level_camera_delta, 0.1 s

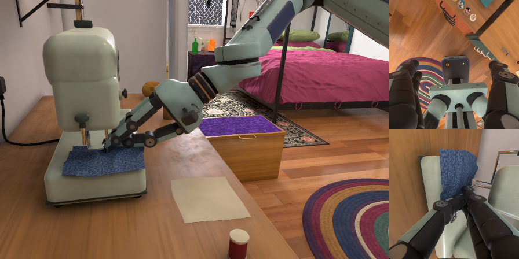R -129 245 525, -77 61 -16, -60 -79 -13, 0, tips 0 24 173, 15 26 192, -15 25 191. L 438 -52 -67, 0 100 0, -87 0 50, 152, tips 0 92 177, 15 -91 178, -15 -91 178. Camera 320, 1 36 93, 100 -4 0

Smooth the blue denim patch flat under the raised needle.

R495504500499504500500t500522483i500487498m500491499 L499500500500500500500
